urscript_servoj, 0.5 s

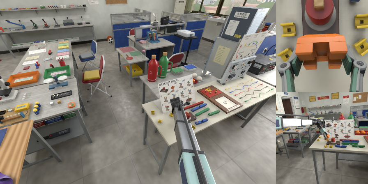R joints -18 81 167 115 -25 -68 -115, 826 157 93, 35 -30 -89, -65 -76 0, 63. Torso joints 704. Base. Camera 33 206 926, 71 32 -63, 42 -91 0
servoj([-0.3119, 1.4093, 0.167, 0.115, -0.4362, -1.1837, -2.0014])
rq_move(87)
set_torso([0.704])
set_base([0.000, 0.000, 0.0000])

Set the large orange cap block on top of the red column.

servoj([-0.1171, 1.4937, 0.223, 0.172, 0.1150, -1.6023, -2.3168])
rq_move(113)
set_base([0.000, 0.000, 0.0001])
